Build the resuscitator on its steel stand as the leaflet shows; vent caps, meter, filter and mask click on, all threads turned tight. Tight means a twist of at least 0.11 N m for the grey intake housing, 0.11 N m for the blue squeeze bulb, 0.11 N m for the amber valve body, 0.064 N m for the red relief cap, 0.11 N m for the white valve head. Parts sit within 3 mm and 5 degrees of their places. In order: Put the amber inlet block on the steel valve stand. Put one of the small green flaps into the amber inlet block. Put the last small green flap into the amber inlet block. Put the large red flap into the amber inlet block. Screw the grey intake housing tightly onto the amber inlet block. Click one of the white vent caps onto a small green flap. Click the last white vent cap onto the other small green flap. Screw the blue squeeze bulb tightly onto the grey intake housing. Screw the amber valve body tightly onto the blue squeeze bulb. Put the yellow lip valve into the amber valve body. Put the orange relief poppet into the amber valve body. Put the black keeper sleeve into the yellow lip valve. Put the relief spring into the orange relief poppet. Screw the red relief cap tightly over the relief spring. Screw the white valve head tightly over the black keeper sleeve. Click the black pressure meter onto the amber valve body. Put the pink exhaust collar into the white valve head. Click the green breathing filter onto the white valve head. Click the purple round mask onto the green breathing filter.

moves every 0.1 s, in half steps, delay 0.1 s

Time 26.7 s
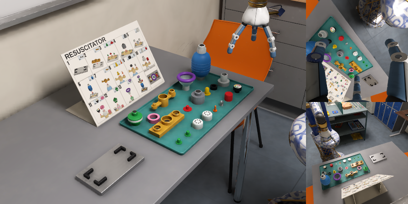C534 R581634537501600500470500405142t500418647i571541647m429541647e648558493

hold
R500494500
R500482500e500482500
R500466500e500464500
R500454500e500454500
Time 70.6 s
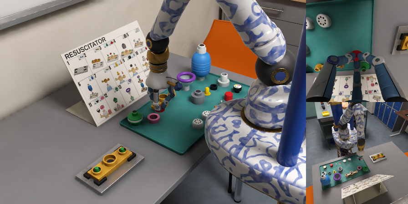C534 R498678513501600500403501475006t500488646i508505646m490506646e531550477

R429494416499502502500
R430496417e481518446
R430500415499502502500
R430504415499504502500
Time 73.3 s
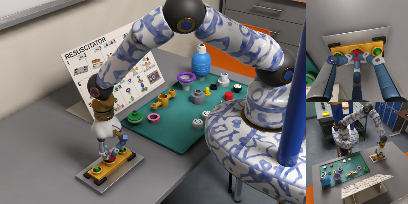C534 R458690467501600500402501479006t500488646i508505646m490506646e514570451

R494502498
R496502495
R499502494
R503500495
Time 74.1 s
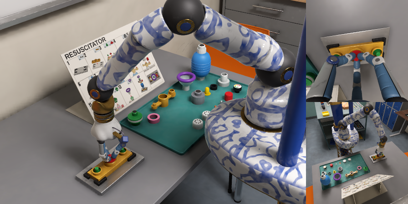C534 R458691467501600500402501479006t500488646i508505646m490506646e513571450

hold
R498502499
hold
R501502498
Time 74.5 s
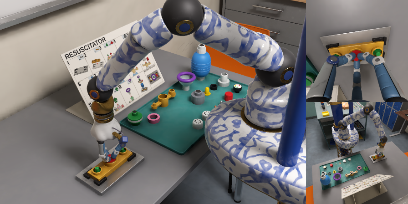C534 R458692467501600500402501479006t500488646i508505646m490506646e513571451

hold
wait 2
Rt500506497i493495496m507495496
Rt500499500i499500500m501500500
Ri501500500m499501500
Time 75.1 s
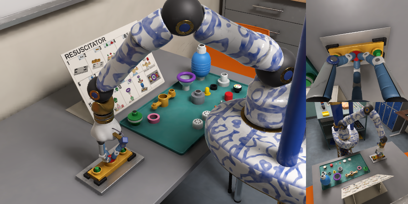C534 R458692467501600500402501479006t500488646i508505646m490506646e513571450

Rt500499500i501501500m499501500
Rt500499499i502501499m499501499
Rt500498499i502501499m498501499
Rt500494500i507504500m495503500
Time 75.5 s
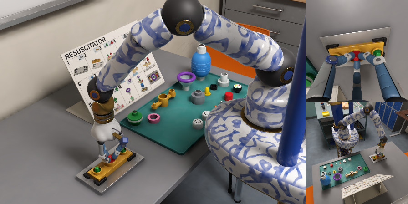C534 R458692467501600500402501479011t500485646i510506647m488507646e513571450

hold
Rt500497501
Rt500498501i504502501
R500496500t500497501i504502501m498501501
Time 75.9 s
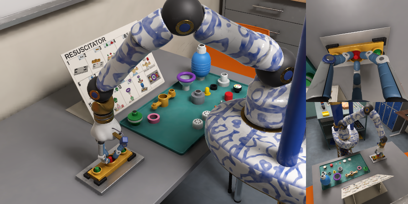C534 R458692467501600500402501479019t500482645i515508646m484509646e513571450

R500490500t500497501i504503501
R500482500t500498501
R502476501i501500500
R502476501t500501500i499499500
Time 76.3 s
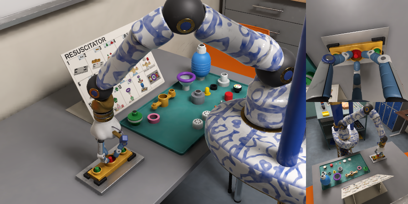C534 R458690467501600500402501479025t500479647i518511647m483510647e514570450

R500480500
R500488500
R500494500
hold
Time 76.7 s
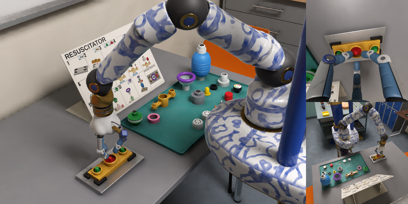C534 R458686467501600500402501479024t500480647i518510647m483510647e516568451

hold
hold
R500492500t500494500i505503500m495503500
R502482501t500489500i510506500m490506500
R502468504t500484500i514508500m486508500
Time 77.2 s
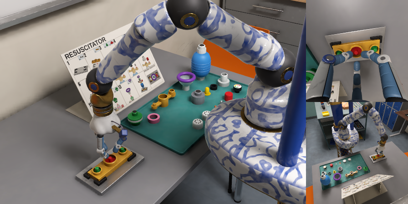C534 R458685467501600500402501479026t500479647i518510647m482510647e516567451

R506458506t500483500i516509500m485509500
R518458519501494498500t500482500i516509500m484509500
R532462536501488498500t500485500i514508500m486508500
R546466557500480500500e532460528
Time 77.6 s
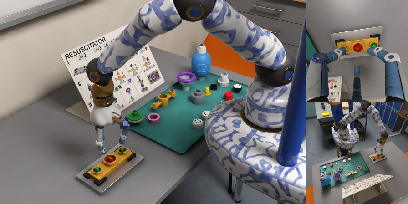C534 R460678469501600500403501478065t500459647i535520647m465520647e520562452

R556472571500474500500e536458536
R565478579500468500500e537460546
R570484583501466498500
R570488585501466498500
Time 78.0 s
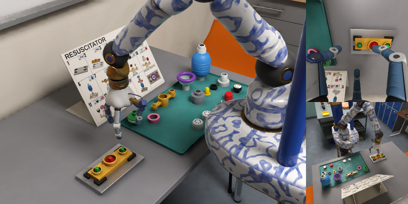C534 R471671482500600500408500460085t500449647i544525647m456525647e527554460

R570492585501466498500
R571494584503464499500
R571496584503464499500
R571500584501466498500
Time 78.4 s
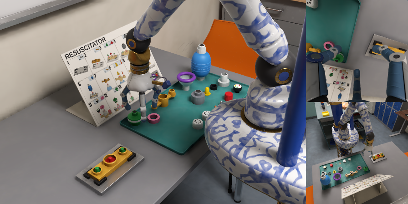C534 R486670500500600500422500438085t500449647i544525647m456525647e535547471

R570502585501466498500
R570504585501466498500e520494542
R571504584501466498500e518496541
R570508583503466499500e518498545
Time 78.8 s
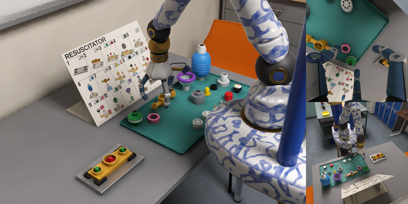C534 R502670518500600500440500420085t500449647i544525647m456525647e541545482

R570510583503464499500e517502550
R570512583501464498500
R570516585501464498500
R570520585501466498500
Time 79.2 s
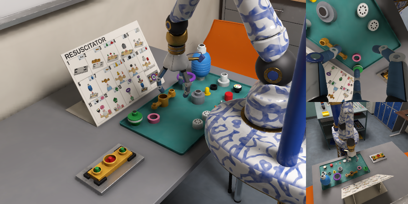C534 R517672535500600500463500407085t500449647i544525647m456525647e545545493

R570522583503466499500
R566526578503470499500
R562532570501476498500
R548538558501486498500e527526564
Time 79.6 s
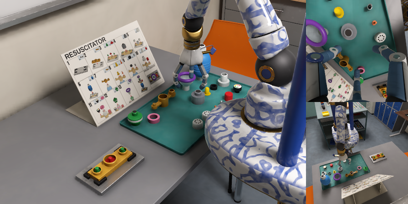C534 R532677553500600500486500401085t500449647i544525647m456525647e550548507

R534538542503492499500e530524559
R518534524e523520544
R508530510e513518531
R503522502e508514520
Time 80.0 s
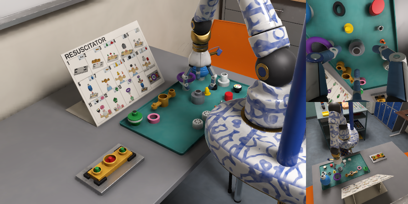C534 R540685562500600501494501400085t500449647i544525647m456525647e555554519

R500512500
hold
hold
hold
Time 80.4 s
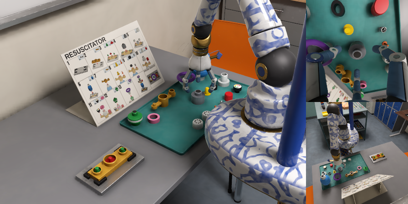C534 R540688562500600501494501400085t500449647i544525647m456525647e556556522

R500506500497500501500t500503500i498499500m502499500
R498514499t500505500i496498500m504498500
R497522501498500499500t500505500
R497528501498500499500t500505500i496498500m504498500
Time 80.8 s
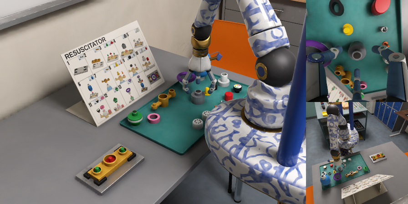C534 R540690562500600500494500400080t500453647i542524647m458524647e556557523

R497534501t500505500i496498500m504497500
R500532500t500505500i496497500m504497500e503522524
R501524498t500505500i496497500m504497500
R500516500t500505500i496497500m505498500
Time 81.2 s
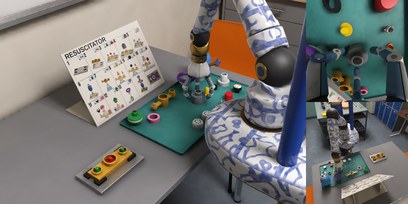C534 R540697562501600499494499400069t500458647i538522647m463521647e555561528

R500508500t500505500i495498500m505498500
Rt500505500i495498500m505498500
Rt500506500i495498500m505497500
Rt500506500i495497500m505497500
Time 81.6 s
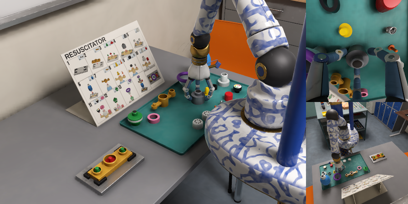C534 R540698562500600499494499400057t500465647i532519647m468519647e555563529

Rt500506500i495497500m505497500
Rt500502499i498499499m502499499
Rt500514495i482490493m518489493
Rt500527488i467481482m533480482
Rt500535481i458476472m542475471
R500492500t500534482i459476473
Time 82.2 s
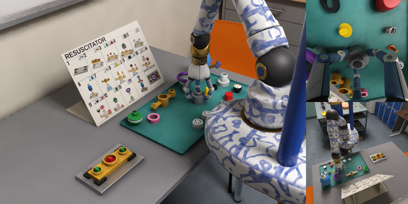C534 R540698562500600499494499400048t500469646i529517646m471517646e555563529

R498484499
R496468495i460476473m541476472
R491454489500498500500t500532483
R479444474500492500500
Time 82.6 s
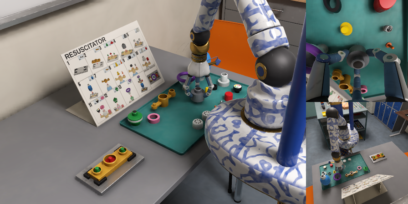C534 R539694562500600499494499400048t500470646i528517646m472517646e555560527

R464444457500486500500
R449448440500476500500
R440454428498468499500
R434462422498462499500
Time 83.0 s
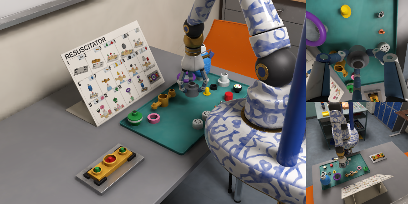C534 R530682552500600500507500400048t500471645i528517646m472517646e555552516

R435470421500458500500
R433476420500456500500
R432478418497454501500
R432482418497456501500e478492464
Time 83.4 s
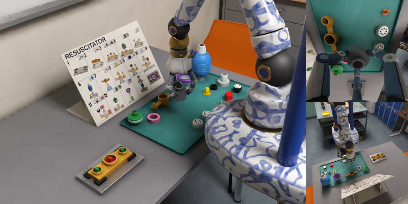C534 R516676535501600500538500407048t500471645i528517646m472517646e552547506

R431484420499456502500
R430488417500456500500
R432490418500456500500
R429492419500456500500
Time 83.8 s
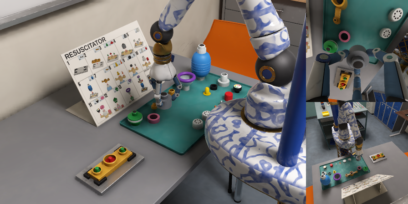C534 R501673518501600500566500425048t500471645i528517646m472517646e547546498

R430494417497456501500
R430496417497456501500
R432498418499456502500
R430502417500456500500t500532484m542477472
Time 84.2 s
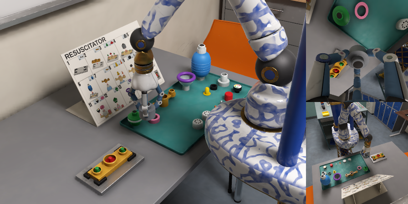C534 R486672500501600500587499450048t500471645i528517646m472517646e540548494

R432506418500458500500
R430508417499456502500e451528477
R432512418499456502500
R434518422499464502500
